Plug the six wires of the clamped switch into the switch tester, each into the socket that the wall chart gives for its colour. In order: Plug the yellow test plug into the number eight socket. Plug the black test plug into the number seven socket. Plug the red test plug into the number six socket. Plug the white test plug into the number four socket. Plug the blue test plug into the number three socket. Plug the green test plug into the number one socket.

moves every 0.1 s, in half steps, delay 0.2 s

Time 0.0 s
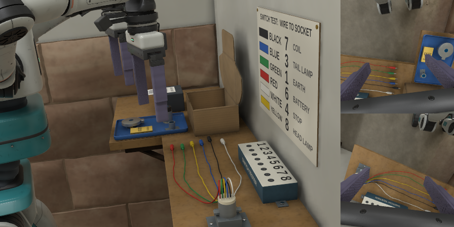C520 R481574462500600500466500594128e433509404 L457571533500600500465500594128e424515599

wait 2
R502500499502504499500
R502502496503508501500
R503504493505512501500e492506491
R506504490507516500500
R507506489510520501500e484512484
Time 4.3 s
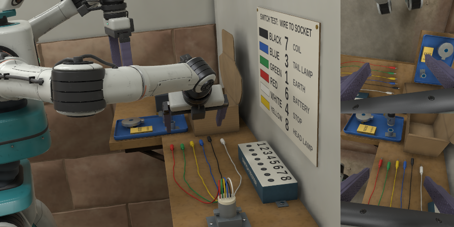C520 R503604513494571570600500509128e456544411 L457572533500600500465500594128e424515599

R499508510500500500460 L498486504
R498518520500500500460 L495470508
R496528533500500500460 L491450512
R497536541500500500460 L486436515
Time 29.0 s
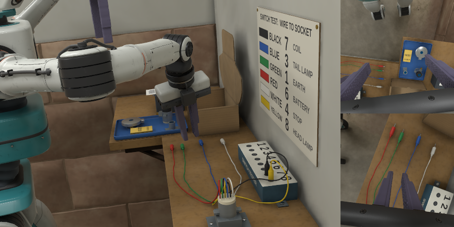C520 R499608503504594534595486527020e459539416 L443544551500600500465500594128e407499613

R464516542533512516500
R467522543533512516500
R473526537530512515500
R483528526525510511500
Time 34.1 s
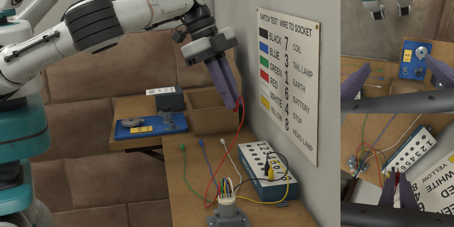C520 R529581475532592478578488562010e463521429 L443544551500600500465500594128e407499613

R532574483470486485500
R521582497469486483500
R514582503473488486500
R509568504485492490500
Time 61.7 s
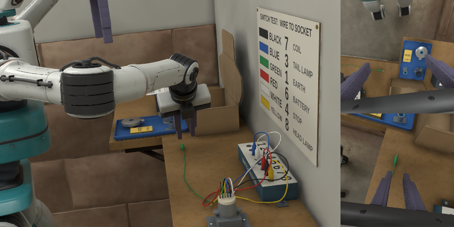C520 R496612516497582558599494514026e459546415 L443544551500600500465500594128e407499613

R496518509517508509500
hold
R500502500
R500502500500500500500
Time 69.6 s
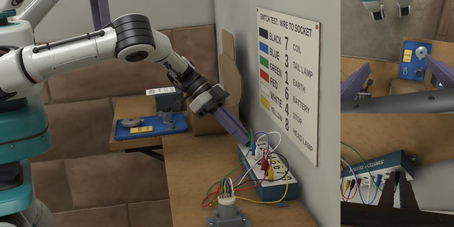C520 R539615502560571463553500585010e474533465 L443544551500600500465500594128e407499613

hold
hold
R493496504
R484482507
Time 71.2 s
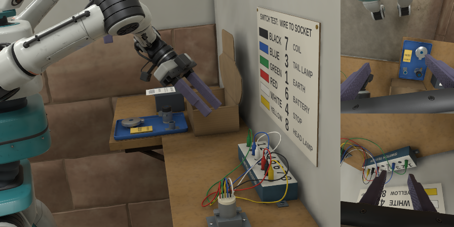C520 R518592506560571463552500585049e470518461 L443544551500600500465500594128e407499613

hold
hold
hold
hold
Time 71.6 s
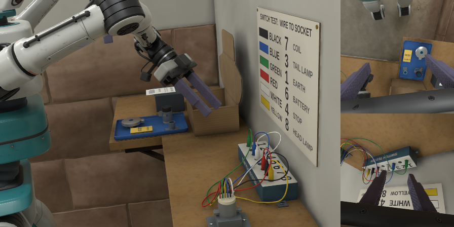C520 R518592506560571463552500585049e470518461 L443544551500600500465500594128e407499613

hold
hold
hold
hold
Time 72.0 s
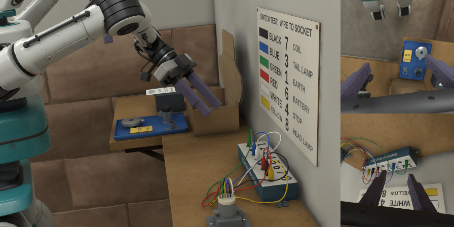C520 R518592506560571463552500585049e470518461 L443544551500600500465500594128e407499613

done
